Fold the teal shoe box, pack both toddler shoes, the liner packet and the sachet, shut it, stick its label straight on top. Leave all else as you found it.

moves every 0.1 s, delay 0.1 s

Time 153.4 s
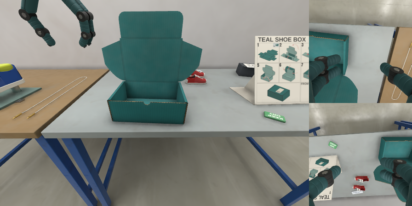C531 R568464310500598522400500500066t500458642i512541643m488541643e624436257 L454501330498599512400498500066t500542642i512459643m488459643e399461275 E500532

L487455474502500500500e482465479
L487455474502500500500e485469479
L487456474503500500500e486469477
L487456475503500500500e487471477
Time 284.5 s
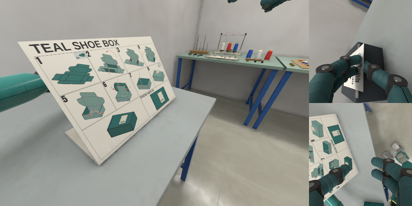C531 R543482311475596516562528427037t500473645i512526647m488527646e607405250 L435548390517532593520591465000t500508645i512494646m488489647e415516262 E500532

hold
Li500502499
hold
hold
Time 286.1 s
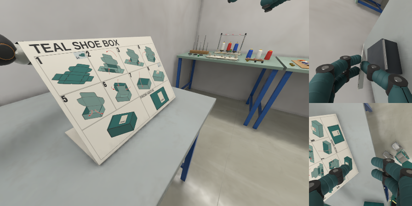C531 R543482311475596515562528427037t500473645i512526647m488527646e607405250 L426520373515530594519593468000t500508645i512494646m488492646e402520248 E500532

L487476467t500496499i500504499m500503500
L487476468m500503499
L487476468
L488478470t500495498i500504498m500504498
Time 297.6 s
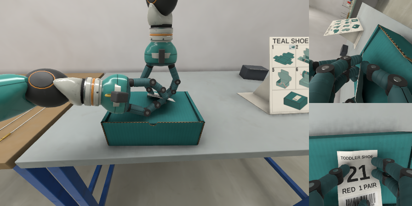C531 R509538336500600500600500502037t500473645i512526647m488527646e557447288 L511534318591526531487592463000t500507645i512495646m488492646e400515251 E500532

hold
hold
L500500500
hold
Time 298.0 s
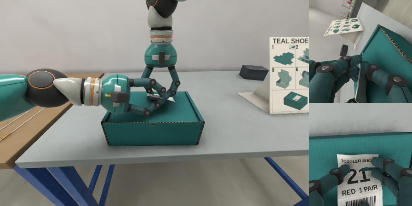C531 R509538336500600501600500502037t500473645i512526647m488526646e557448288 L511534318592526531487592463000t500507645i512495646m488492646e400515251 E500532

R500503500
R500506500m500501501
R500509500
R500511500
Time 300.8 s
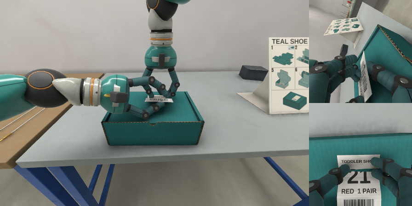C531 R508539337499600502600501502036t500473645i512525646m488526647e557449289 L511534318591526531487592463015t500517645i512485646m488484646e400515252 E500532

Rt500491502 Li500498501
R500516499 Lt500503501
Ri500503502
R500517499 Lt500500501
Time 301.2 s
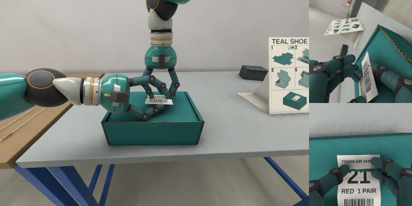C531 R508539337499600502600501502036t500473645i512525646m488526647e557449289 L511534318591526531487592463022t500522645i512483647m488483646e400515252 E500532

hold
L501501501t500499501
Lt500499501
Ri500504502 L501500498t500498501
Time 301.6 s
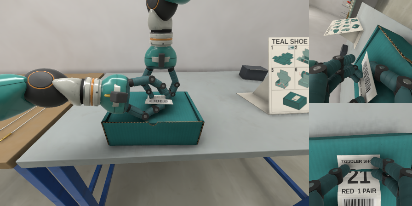C531 R508539337499600502600501502036t500473645i512525646m488526647e557449289 L511534318591526531486592463021t500521646i512483647m488483646e399515252 E500532

L500499494
Rm500502501 L500498492t500499501
L501497490500501500500t500497500
L501496487t500496499
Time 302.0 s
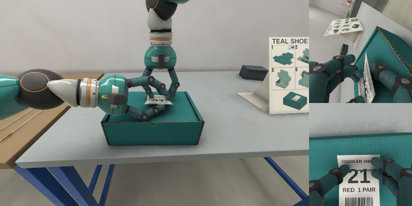C531 R508539336499600502600501502037t500473645i512526646m488527647e557449289 L510534316591526532487592463022t500522647i512483647m488483646e398515251 E500532

Rt500491502i500505503 L501496485t500495498
R501516500t500492502 L501496486
Rt500493502 Lt500494497
Rt500495501 Lt500494497
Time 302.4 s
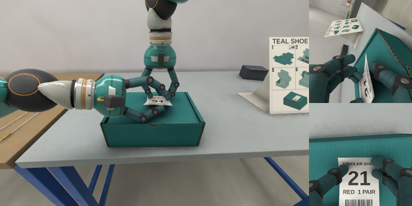C531 R508539336499600501600501502039t500470646i512526647m488527647e557448289 L510533314591526533486592464022t500522647i512483647m488483646e396514250 E500532

Lt500494497
Rt500496501m500501500 Lt500494497
Rt500497501i500506502
Lt500501500
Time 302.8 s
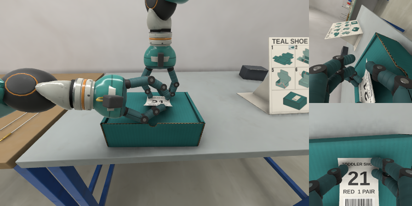C531 R508539337499600502600500502039t500470646i512525647m488527647e556449289 L510532312591526531486592464016t500516644i512483647m488483646e396514250 E500532

R502517500t500498501
Rt500497501i500505502
R502518500t500503499i500499500m500497499 L500500502
Rt500508498i500495499m500494499 L500499501
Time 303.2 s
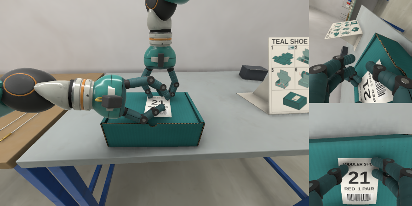C531 R508539337499600502600501502039t500470645i512526646m488527646e556449289 L510532312591526531486592463017t500517645i512483647m488483646e396513250 E500532

Rt500513497i500491498m500490498 L500498501
Rt500518495i500487497m500487497 L500498501
Rt500518495i500486497m500487497 L500499501
Rt500511497i500492499m500493499
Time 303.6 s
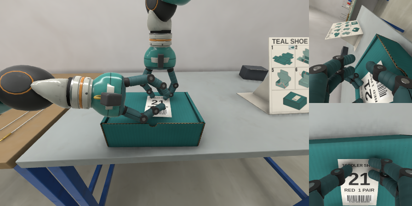C531 R508540337499600502600501502021t500481642i512519643m488518644e556449289 L510531311591526531486592463018t500518645i512483647m488483646e395513250 E500532

R500515498t500500502i500500502m500501502
R498515498t500492504i500506504m500506504
R498516498t500490505i500508504m500508504
R499517498t500488505i500509504m500509504
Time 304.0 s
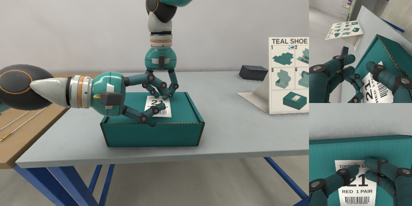C531 R509540337500600502600500501009t500488640i512515642m488515642e556450289 L510531311591526531486592463018t500518645i512483647m488483646e395512250 E500532

Rt500488505i500509504m500509504 L500502502
Rt500487505i500509504m500509504 L499503503
Rt500487505i500509504m500509504
Rt500486505i500510504m500510504
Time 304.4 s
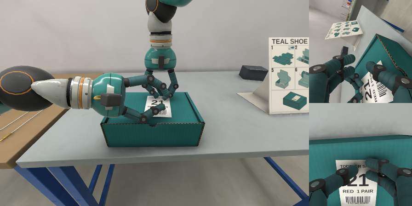C531 R508540337500600502600500501011t500488640i512516642m488516642e556450289 L510531311591526531486592463018t500518645i512483647m488483646e395513250 E500532

R500518498
hold
L496498502
Rt500487505 L480488501
L464479500t500506500i500494500m500494500
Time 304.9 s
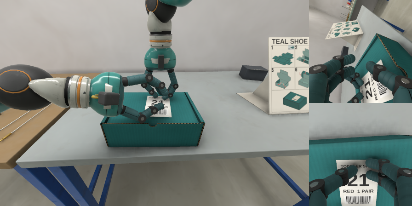C531 R508540337500600502600500501013t500486641i512516642m488516643e556450289 L508530311591526531486592463018t500518645i512483647m488483646e394513249 E500532

L457477500t500511500i500489500m500489500
L456480501500498500500
L455487503499494500500e474481474
L453493505499490501500
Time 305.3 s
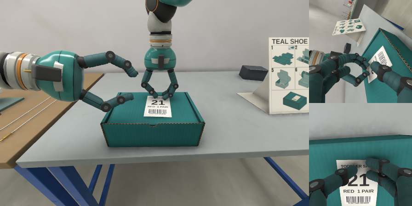C531 R508540337500600502600500501013t500486641i512517642m488517643e556450289 L491521311591526533487592463034t500526645i512475647m488475646e383506240 E500532

L452496508499487501500
L452498508499487501500
L452498508499487501500
L452498508499487501500
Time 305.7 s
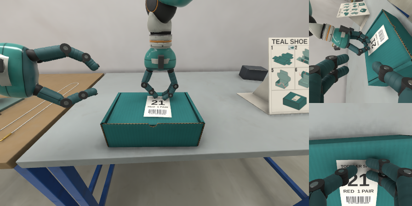C531 R508540337500600502600500501013t500486641i512517642m488517643e556450289 L470519313583528548492591460040t500529645i512472647m488472646e373497228 E500532

L452498508499487501500e487480474
L457498507500488501500
L475500505500493501500
hold
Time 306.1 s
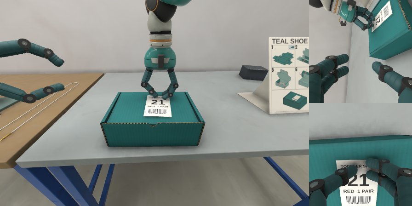C531 R508540337500600502600500501014t500486641i512517642m488517643e556449289 L447517316571530564499591458040t500529645i512472647m488472646e368488216 E500532

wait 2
L500501502
hold
L500500503
hold
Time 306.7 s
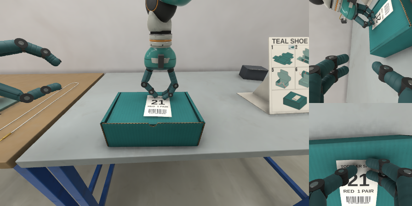C531 R508540337500600502600500501014t500486641i512517642m488517643e556449289 L446517316570530564499591458040t500529645i512472647m488472646e367487215 E500532

hold
hold
R500513497
R498507494
R497504491
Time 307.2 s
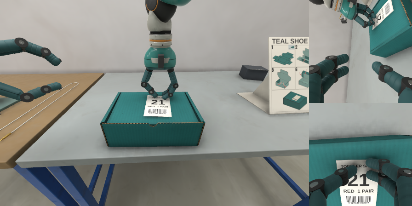C531 R508540337500600502600500502015t500485641i512517643m488517643e556449289 L446517316570530564499591458040t500529645i512472647m488472646e367487215 E500532

R498503488499500500500
R498503485
R499504484
R500505483
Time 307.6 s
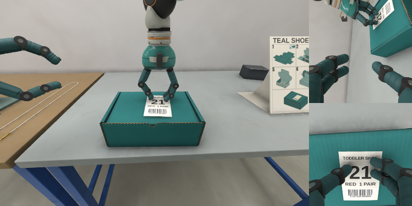C531 R507539332500600501600500501032t500476645i512524646m488525646e557446288 L446516316570530564499591458040t500529645i512472647m488472646e367487215 E500532

R500505482
R500505482
R501505482
R500505482
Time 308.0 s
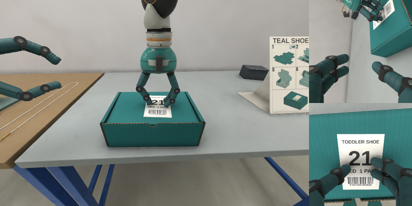C531 R507539325499600502600501502034t500474645i512525646m488525646e559442287 L446516316570530564499591458040t500529645i512472647m488472646e367487215 E500532

R500505482
R500505484
R501505487t500502500i500497500m500497500
Rt500507499i500491500m500491499
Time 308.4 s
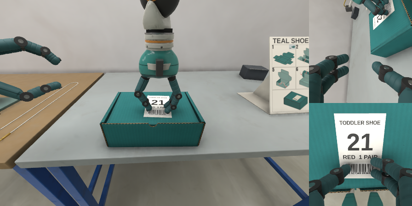C531 R506540318499600502600501502034t500474645i512525646m488525646e560438287 L446517316570530564499591458040t500529645i512472647m488472646e367487215 E500532

R501505499t500515496i500485497m500486497
R501505505t500521492i500481495m500483495
R500504511t500518493i500484495m500486495
R500502515t500512495i500488497m500489497
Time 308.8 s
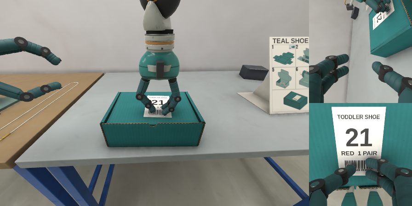C531 R507540317500600501600500502009t500487642i512513644m488513644e560438287 L446517316570530564499591458040t500529645i512472647m488472646e367487215 E500532

R500502515t500507498i500493498m500492498
R500500499t500505499i500494499m500494499 L500500500
Rt500506499i500494499m500494499
Rt500506498i500493498m500494498
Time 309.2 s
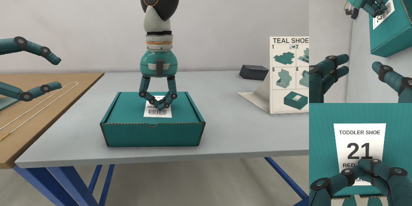C531 R507540321500600501600500502000t500496639i512504642m488504642e560441287 L446517316570530564499591458040t500529645i512472647m488472646e367487215 E500532

Rt500508498i500492498m500493498
Rt500508497i500492497m500492497
Rm500493498
Rt500492505i500504503m500505503
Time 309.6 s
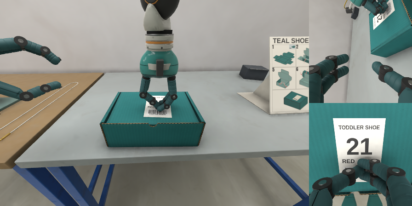C531 R507540320500600501600500502000t500497640i512503643m488503643e560440287 L446517316570530564499591458040t500529645i512472647m488472646e367487215 E500532

R500503505t500495505i500502504m500502504
R500507516i500502503m500501503
R501510523t500500502i500501502
R502509522t500500501i500501501m500499500
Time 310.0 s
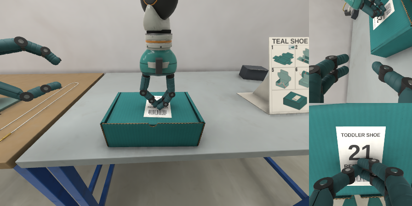C531 R506540325499600501600501502000t500495644i512503645m488505646e560442288 L446517316570530564499591458040t500529645i512472647m488472646e367487215 E500532

R503507519t500507497i500495498m500494497
R503506518t500514492i500488494m500488494
R503505517t500517491i500486494m500486493
R501503516t500516491
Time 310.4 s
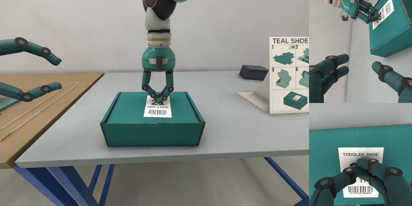C531 R507540331499600501600501502000t500496643i512501644m488502645e558447289 L446517316570531564499591458040t500529645i512472647m488472646e367487215 E500532

R501503513i500489495
R501504507
hold
hold
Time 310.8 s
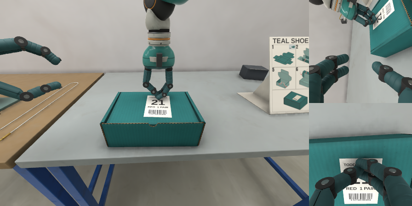C531 R507539336499600501600501501000t500497643i512500644m488501645e556450289 L446517316570530564499591458040t500529645i512472647m488472646e367487215 E500532

R500491501
R501478500t500514492m500489494
R503471499t500505496i500498497m500497497
R509473496t500488501i500514501m500514501
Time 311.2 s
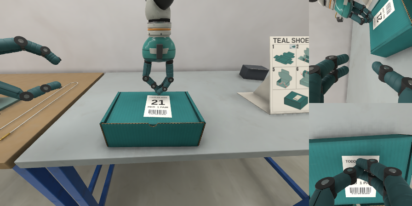C531 R507533336500600501600500502000t500497643i512501645m488502645e557447288 L446517316570530564499591458040t500529645i512472647m488472646e367487215 E500532

R522478492t500477503i500525502m500522502
R535482488t500476503m500520502
R541485485t500482502i500517502m500517502
R542485484m500509500e538477488
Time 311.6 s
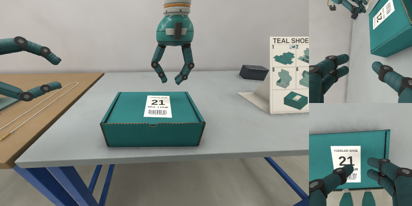C531 R519523332500600501600500502028t500476645i512522646m488521646e568437286 L446517316570530564499591458040t500529645i512472647m488472646e367487215 E500532

R543485485t500497500i500504500e537479485
R543485485e538483483
R543485485e537485481
R539487485
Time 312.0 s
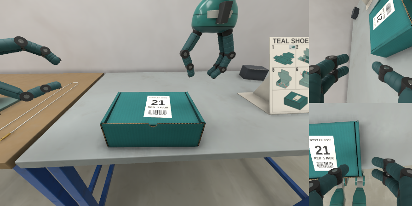C531 R538516326499600502600501502039t500471645i512527647m488527646e586427279 L446517316570530564499591458040t500529645i512472647m488472646e368487215 E500532

R524492491
hold
R500501500
hold
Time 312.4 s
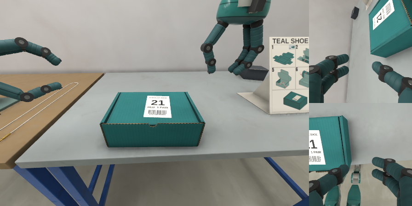C531 R547513322500600501600500502039t500471645i512528647m488527646e595424274 L446517316570530564499591458040t500529645i512472647m488472646e367487215 E500532

hold
hold
hold
hold
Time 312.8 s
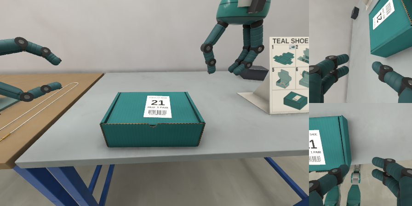C531 R547514322500600501600500502039t500471645i512528647m488527646e595424274 L446517316570530564499591458040t500529645i512472647m488472646e367487215 E500532

hold
hold
hold
hold
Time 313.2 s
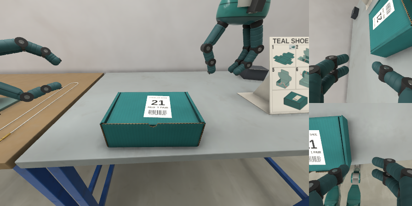C531 R547514322500600501600500502039t500471645i512528647m488527646e595424274 L446517316570530564499591458040t500529645i512472647m488472646e368487215 E500532

done
